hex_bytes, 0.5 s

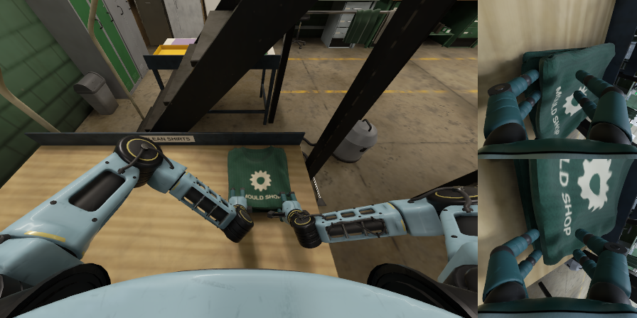R 189 653 237, -1 77 64, -1 -64 77, 51, tips 19 -34 131, 19 34 131, -19 34 131, -19 -34 131. L -5 642 248, -1 77 64, -1 -64 77, 53, tips 18 34 131, 19 -35 131, -19 -35 131, -19 35 131. Base. Head 0 54. Camera 749, 0 81 58, 100 0 0

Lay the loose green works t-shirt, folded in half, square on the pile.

7F67F96718B480480888C8008008008008008008008008008008008008027F36938A07FE807883800800800800800800800800800800800800800800800800800
